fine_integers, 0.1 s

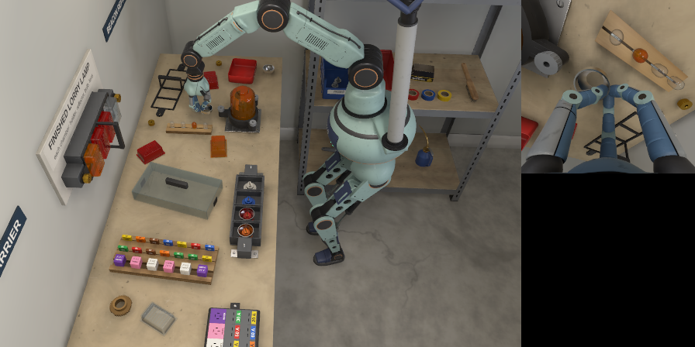R 566 -152 63, 0 -1 -100, 99 -12 0, 0, tips 0 -8 146, 7 4 146, -5 4 146. Base. Camera 506 1306 1323, -8 -65 -76, -99 12 0
56639,-15222,6347,23450,20731,-89,0,0,-822,14629,702,428,14555,-507,401,14593,0,0,0

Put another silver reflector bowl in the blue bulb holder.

55441,-10808,8546,23564,20702,-17,46,0,239,14065,-432,-274,13812,646,-463,13831,17,-2,-4
